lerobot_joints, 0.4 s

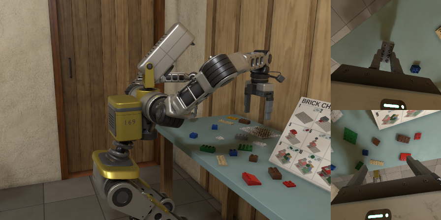R joints -13 129 31 103 -50 92 -151, 370 -321 220, 0 0 -100, 0 -100 0, 110. L joints 111 65 -106 99 -81 91 -101, 441 341 68, 1 -1 -100, 72 -69 1, 25. Torso joints 225. Base. Camera -392 -1237 497, 37 90 -23, 92 -38 1
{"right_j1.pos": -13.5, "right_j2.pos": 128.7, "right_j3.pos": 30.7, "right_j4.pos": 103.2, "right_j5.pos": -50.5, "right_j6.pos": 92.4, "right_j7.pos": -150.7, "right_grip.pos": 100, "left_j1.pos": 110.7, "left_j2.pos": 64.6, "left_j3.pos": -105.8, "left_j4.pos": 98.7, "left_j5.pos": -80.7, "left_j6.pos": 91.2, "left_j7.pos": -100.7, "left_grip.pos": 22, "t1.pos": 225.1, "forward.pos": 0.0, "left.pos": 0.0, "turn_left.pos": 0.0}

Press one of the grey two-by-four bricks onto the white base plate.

{"right_j1.pos": -13.5, "right_j2.pos": 128.7, "right_j3.pos": 30.7, "right_j4.pos": 103.2, "right_j5.pos": -50.5, "right_j6.pos": 92.4, "right_j7.pos": -150.7, "right_grip.pos": 100, "left_j1.pos": 114.1, "left_j2.pos": 73.8, "left_j3.pos": -104.7, "left_j4.pos": 105.4, "left_j5.pos": -81.5, "left_j6.pos": 96.2, "left_j7.pos": -88.7, "left_grip.pos": 0, "t1.pos": 225.2, "forward.pos": 0.0, "left.pos": 0.0, "turn_left.pos": 0.0}
